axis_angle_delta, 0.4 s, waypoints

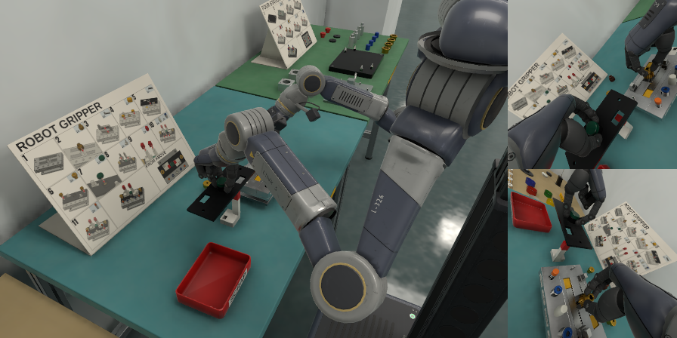R 471 -2 106, 8 3 -100, 73 68 8, 7, tips 15 35 124, 24 56 125, 6 58 125, -10 43 56, -22 42 51. L 474 195 151, 0 0 -100, -92 39 0, 17, tips 15 -30 124, 24 -62 125, 6 -62 125, -10 -43 56, -22 -42 51. Base. Camera 125 748 701, 35 -71 -62, -90 -44 1

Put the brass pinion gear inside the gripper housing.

right position: 0.1 0.1 -0.4; rotation: 0.24 0.97 0.01 0.8; gripper: 0.0; thumb: 0.0 1.4 -0.5; index: -0.2 -0.6 -0.2; middle: 0.0 -0.7 -0.3; ring: 0.0 0.0 0.0; little: 0.1 -0.1 0.1
left position: 0.0 0.0 0.1; rotation: 0.91 -0.40 0.04 0.1; gripper: 0.3; thumb: 0.2 -1.9 -0.6; index: -0.2 0.9 -0.3; middle: 0.0 1.1 -0.5; ring: 0.0 0.0 0.0; little: 0.0 0.0 0.0
base: 0.0 0.0 0.0
